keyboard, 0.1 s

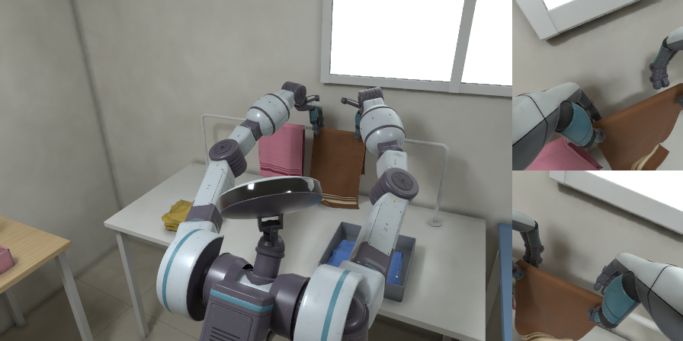R 425 635 1621, -12 97 21, 46 -13 88, 38, tips 22 29 153, 30 87 154, 6 87 155. L 257 647 1708, 22 98 -3, -46 7 -89, 10, tips 21 -43 154, 30 -75 156, 5 -72 156. Base. Camera 1816, -2 44 90, 100 4 0

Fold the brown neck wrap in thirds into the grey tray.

R> f3 L> x10
